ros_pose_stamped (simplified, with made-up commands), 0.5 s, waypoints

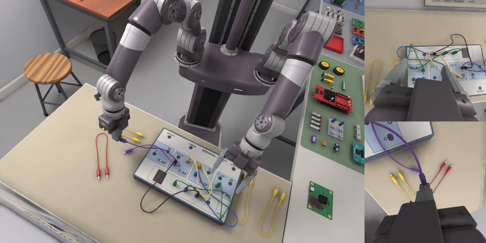R 512 -366 119, 18 0 -98, 91 -38 17, 2. L 591 39 167, 51 -26 -82, -46 -89 0, 90. Base. Camera 844 -139 806, -56 -1 -83, -20 97 12
right_pose: {position: {x: 0.5117, y: -0.3659, z: 0.1193}, orientation: {x: 0.827, y: 0.555, z: 0.077, w: 0.051}}
right_gripper: {position: 0.0025}
left_pose: {position: {x: 0.5907, y: 0.0395, z: 0.1666}, orientation: {x: 0.926, y: -0.224, z: 0.295, w: 0.070}}
left_gripper: {position: 0.0896}
base: {forward: 0.0000, left: 0.0000, turn_left: 0.000}

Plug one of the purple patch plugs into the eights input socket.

right_pose: {position: {x: 0.5224, y: -0.3686, z: 0.2027}, orientation: {x: 0.963, y: 0.134, z: 0.233, w: 0.033}}
right_gripper: {position: 0.0000}
left_pose: {position: {x: 0.5919, y: 0.0394, z: 0.1670}, orientation: {x: 0.926, y: -0.222, z: 0.297, w: 0.068}}
base: {forward: 0.0001, left: 0.0000, turn_left: 0.000}
